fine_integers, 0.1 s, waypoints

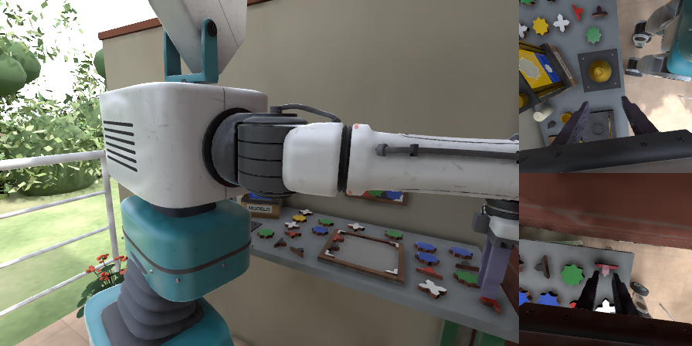R 503 -455 41, 0 0 -100, -96 -27 0, 28. L 297 267 190, 0 0 -100, -95 -30 0, 70. Base. Camera -179 -454 390, 67 71 -22, 73 -69 2
50319,-45540,4117,-24988,18977,17,2811,29743,26708,18987,25357,-18527,80,6962,0,0,0

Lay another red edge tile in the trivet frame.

50334,-45542,1605,-24963,18981,6,2811,29809,26620,18957,25357,-18515,-13,6962,-1,2,2
